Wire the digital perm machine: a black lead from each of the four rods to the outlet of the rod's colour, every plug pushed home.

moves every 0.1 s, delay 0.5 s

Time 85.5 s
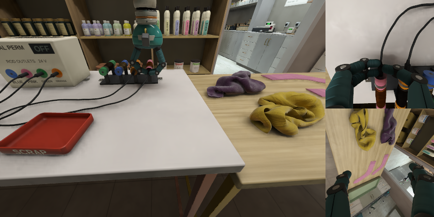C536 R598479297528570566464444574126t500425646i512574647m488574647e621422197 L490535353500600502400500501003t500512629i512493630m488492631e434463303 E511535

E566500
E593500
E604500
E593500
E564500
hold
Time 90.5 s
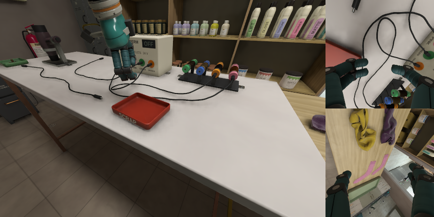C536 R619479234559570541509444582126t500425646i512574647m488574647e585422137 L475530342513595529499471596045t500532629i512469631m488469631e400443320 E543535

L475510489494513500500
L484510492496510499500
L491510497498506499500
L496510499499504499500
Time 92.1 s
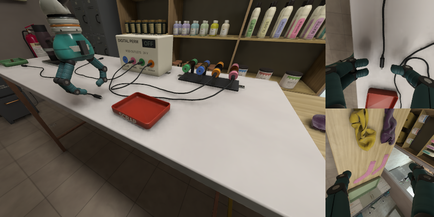C536 R619479234559570541509444582126t500425646i512574647m488574647e585422137 L446540333506600497544500590043t500531629i512470631m488470631e385444307 E543535

Lt500497500i500505500m500505500
L500501500t500497500i500505500m500505500
Lt500496500i500505500m500505500
Lt500496500i500505500m500505500
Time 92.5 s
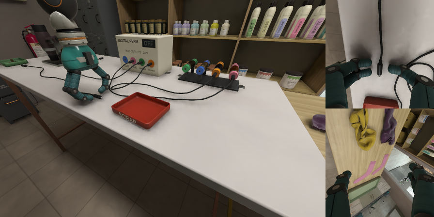C536 R619479234559570541509444582126t500425646i512574647m488574647e585422137 L447547334506600496544501590031t500525629i512477631m488477631e388444311 E543535

Lt500496500i500505500m500505500
Lt500496500i500505500m500505500
Lt500496500i500505500m500505500
Lt500496500i500505500m500505500
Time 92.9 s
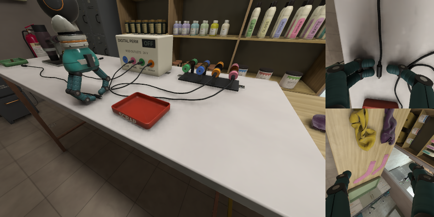C536 R619479234559570541509444582126t500425646i512574647m488574647e585422137 L447548335506600497544500590021t500522630i512483630m488483631e389444311 E543535

Lt500496500i500505500m500506500
Lt500501500i500505500m500500499
Lt500494496i500505497m500506496
Lt500487492i500509494m500511493
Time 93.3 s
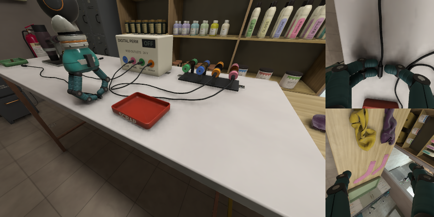C536 R619479234559570541509444582126t500425646i512574647m488574647e585422137 L447548335506600497544500590011t500517630i512489630m488489631e389444311 E543535

L500498500t500483489i500512492m500514492
L500494500t500484490
L501488500501499500500
L502483501502498500500
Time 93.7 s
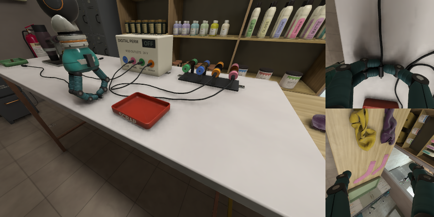C536 R619479234559570541509444582126t500425646i512574647m488574647e585422137 L447548335506600497544500590006t500515630i512493631m488491632e389444311 E543535

L508482504503496501500m500514492
L514483506504493501500
L522487509507489500500
L528490511509486499500
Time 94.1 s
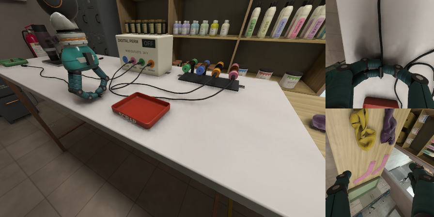C536 R619479234559570541509444582126t500425646i512574647m488574647e585422137 L447547335506600497544500590003t500513629i512494630m488493630e388444311 E543535

L535492511512483497500
L538493511515481494500
L538494509515480490500
L539494507514480487500
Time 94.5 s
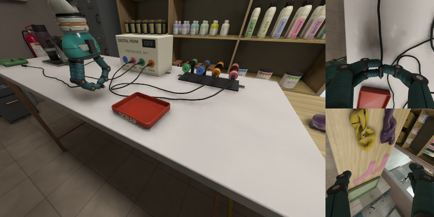C536 R619479234559570541509444582126t500425646i512574647m488574647e585422137 L451539337505600503537496593003t500513629i512494630m488493631e387444309 E543535

L539495506512482485500e524500515
L539496505510482484500
L540496504507483482500
L539497502504484481500
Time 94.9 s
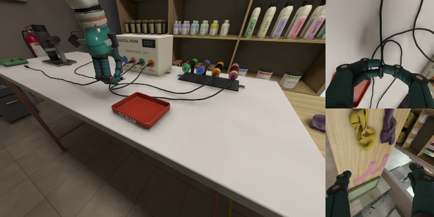C536 R619479234559570541509444582126t500425646i512574647m488574647e585422137 L464536341507598519515480597003t500513629i512494630m488493631e394444316 E543535

L539498500503484480500
L538499499501484480500
L539499498497485482500
L539499497492486485500
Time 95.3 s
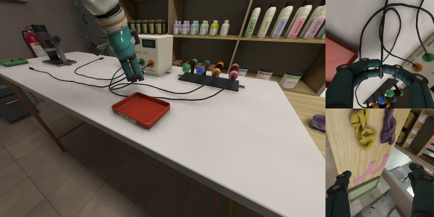C536 R619479234559570541509444582126t500425646i512574647m488574647e585422137 L481533344518590540482463591003t500513629i512494630m488493631e405444323 E543535

L540500496484485492500
L540500496477484500500
L537500497475483506500
L533502498476484510500
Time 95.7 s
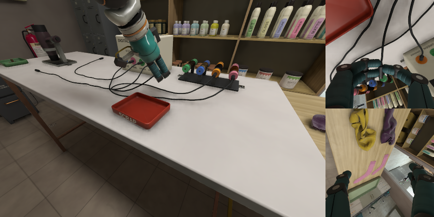C536 R619479234559570541509444582126t500425646i512574647m488574647e585422137 L500532344533580549448472581002t500513629i512494630m488493631e416448330 E543535

L525503500479486512500
L519505503483489512500
L512505506488493510500
L507505506492496507500
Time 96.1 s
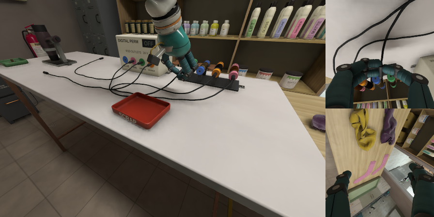C536 R619479234559570541509444582126t500425646i512574647m488574647e585422137 L517532342529589534429496570002t500513629i512494630m488493631e430450334 E543535

L503503505e512501499
L501503504
hold
hold
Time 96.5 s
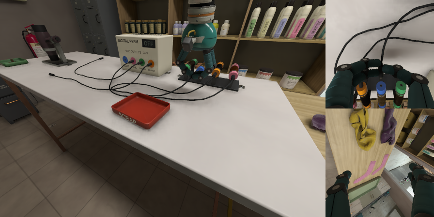C536 R619479234559570541509444582126t500425646i512574647m488574647e585422137 L528534342508599511417501556002t500513629i512494630m488493631e450451335 E543535

hold
L500500500500500501500
L501500502
L503499506500499500500
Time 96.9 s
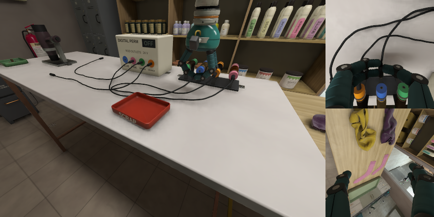C536 R619479234559570541509444582126t500425646i512574647m488574647e585422137 L529535344504600506416500554002t500513629i512494630m488493631e456452335 E543535

L504499509
L505500510500499501500
L505500509500499501500
L506500509500499500500
L505500509500499500500
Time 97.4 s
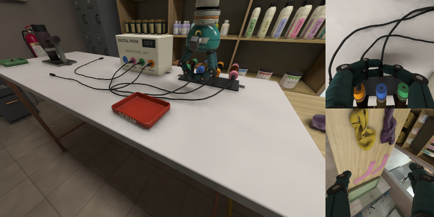C536 R619479234559570541509444582126t500425646i512574647m488574647e585422137 L529535344503600506416500554002t500513629i512494630m488493631e456453335 E543535

L503500507
L503500505
L503500505
L504500507
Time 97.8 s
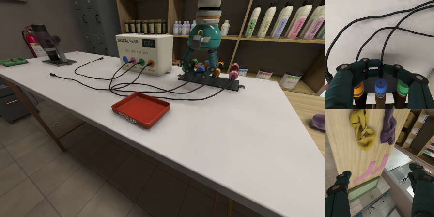C536 R619479234559570541509444582126t500425646i512574647m488574647e585422137 L531535348503600506415499553002t500513629i512494630m488493631e459454335 E543535

L505499509
L505499510
L505500510
L505500509
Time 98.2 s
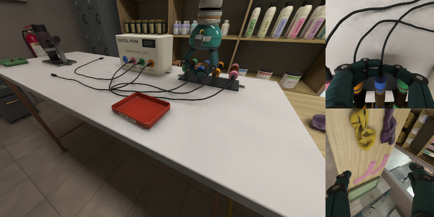C536 R619479234559570541509444582126t500425646i512574647m488574647e585422137 L533535351502600505415499552002t500513629i512494630m488493631e461455334 E543535

hold
L504500509
hold
hold
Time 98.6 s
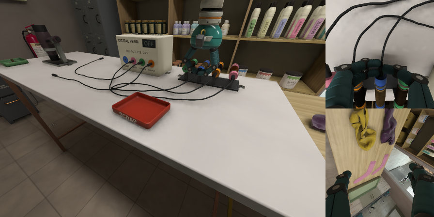C536 R619478234559569541509444582126t500425646i512574647m488574647e585422137 L534535353502600505415499552002t500513629i512494630m488493631e462456334 E543535

L503500506
L501500502
L500500500
L499500499
hold
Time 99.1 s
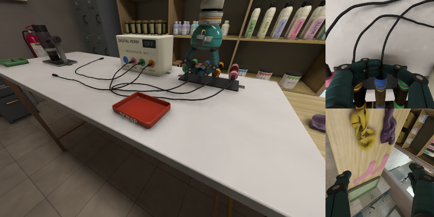C536 R619478234559569541509443582126t500425646i512574647m488574647e586422137 L534535353502600505415499552002t500513629i512494630m488493631e463456335 E543535

hold
hold
hold
L499500499
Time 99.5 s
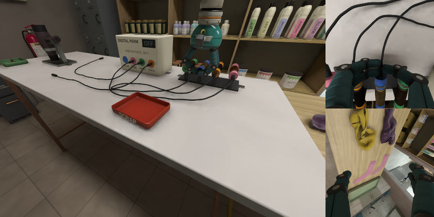C536 R619479234559570541509444582126t500425646i512574647m488574647e585422137 L534535353503600506415499552002t500513629i512494630m488493631e462456334 E543535

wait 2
L500500501
L501500503
L503500506
L504500507
L502500505
L501500503
L500500501
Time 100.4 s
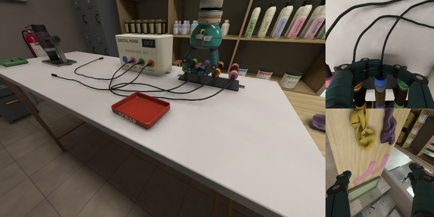C536 R619479234559570541509444582126t500425646i512574647m488574647e585422137 L534535352503600505415499552002t500513629i512494630m488493631e461456334 E543535

L500500500
hold
hold
Lt500487492i500509494m500511493
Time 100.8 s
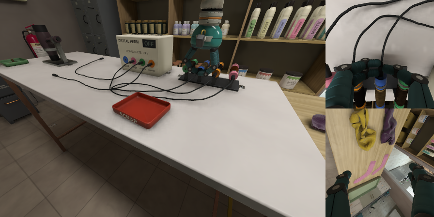C536 R619478234559569541509444582126t500425646i512574647m488574647e585422137 L534535353502600505415499552002t500513629i512494630m488493631e462456335 E543535

Lt500499497i500495499m500497498
Lt500513501i500486501m500483500
Lt500517500i500481501m500478500
L500500500t500518501i500481501
Lt500510501i500486501m500489500
Li500492500m500492500
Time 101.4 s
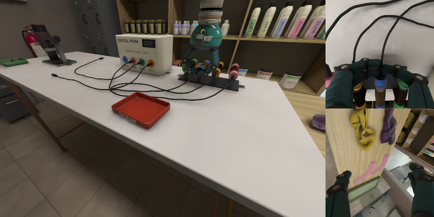C536 R619479234559570541509444582126t500425646i512574647m488574647e585422137 L534535353503600506415499552003t500513629i512494630m488493631e462456334 E543535

Lt500501500m500493500
Lm500493501
Lt500499500
L500500498m500495501
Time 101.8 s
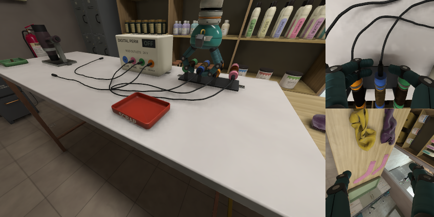C536 R619479234559570541509444582126t500425646i512574647m488574647e585422137 L534535353503600506415499552035t500528629i512477631m488476630e461456334 E543535

L499498497
L497494495501500500500e496491500
L494489493502500498500m500500501e489486500
L487486493504498496500m500503500
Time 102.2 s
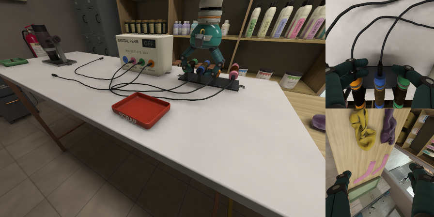C536 R619479234559570541509444582126t500425646i512574647m488574647e585422137 L534535353503600506415500552046t500533630i512469631m488470630e461456334 E543535

L479486495507495493500m500504500
L469490499511492490500
L460493504514489486500
L452496508516487485500
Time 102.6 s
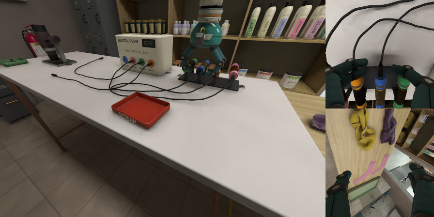C536 R619479234559570541509444582126t500425646i512574647m488574647e585422137 L533534352503600506415500552047t500532630i512469631m488466631e460454334 E543535

L445499509516486485500
L444498509517485485500
L443499510516484487500
L444499511514484489500
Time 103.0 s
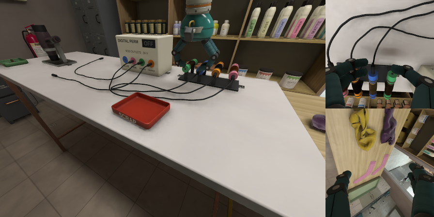C536 R619479234559570541509444582126t500425646i512574647m488574647e585422137 L526529350510598515412502548046t500532630i512469631m488468631e446448335 E543535

L445499512510484493500
L444499513505483496500
L444500513502483498500
L444501512501484498500
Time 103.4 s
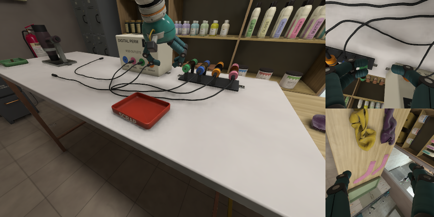C536 R619479234559570541509444582126t500425646i512574647m488574647e585422137 L502527355526586544405514529046t500532630i512469631m488469631e418447330 E543535

L444502512502484498500
L444502512504484498500
L444502512506483498500
L444503511507483498500e483496480
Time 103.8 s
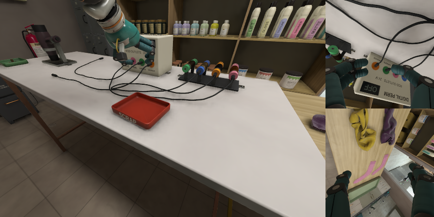C536 R619479234559570541509444582126t500425646i512574647m488574647e585422137 L477527360522575562403523507046t500532630i512469631m488469631e399446320 E543535

L444504512505484498500
L444504512500484498500
L443505512493484498500
L443505512486484497500
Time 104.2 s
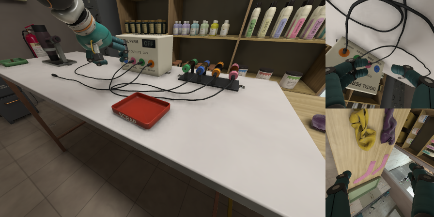C536 R619479234559570541509444582126t500425646i512574647m488574647e585422137 L456527365511573568404526487046t500532630i512469631m488469631e387443309 E543535

L443505512481483495500
L446505512480484494500e498498495
L447505512480484493500e500504502
L450506510480484492500e504506510
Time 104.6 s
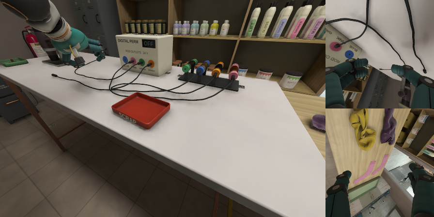C536 R619479234559570541509444582126t500425646i512574647m488574647e585422137 L428529372494568573412531463046t500532630i512469631m488469631e381441301 E543535

L454507509480484491500
L461508508480485491500
L472509506482487492500
L483509505486490493500
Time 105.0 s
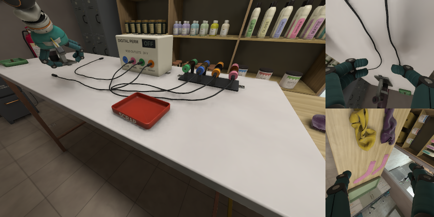C536 R619479234559570541509444582126t500425646i512574647m488574647e585422137 L403531377483584551426524437046t500532630i512469631m488469631e379438296 E543535

L491509503490494495500
L497507501494497497500
L500505500
L500503500
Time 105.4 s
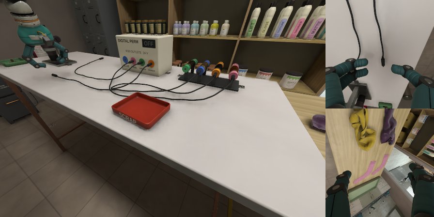C536 R619479234559570541509444582126t500425646i512574647m488574647e585422137 L383535381487597520446510417046t500532630i512469631m488469631e383442304 E543535

hold
hold
hold
hold
